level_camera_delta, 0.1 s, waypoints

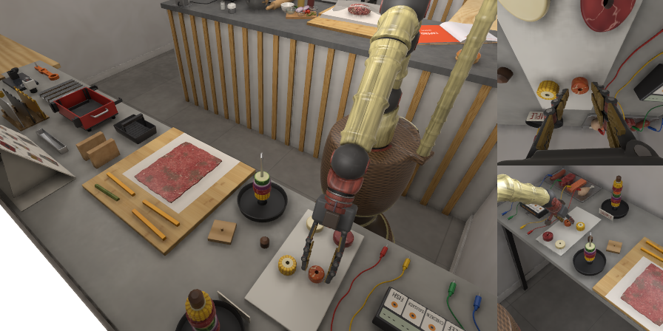R 147 708 384, -24 86 -46, 89 0 -46, 50. Base. Camera 759, -3 68 73, 100 4 0

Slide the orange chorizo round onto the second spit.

R499509498500500500500 B500500500
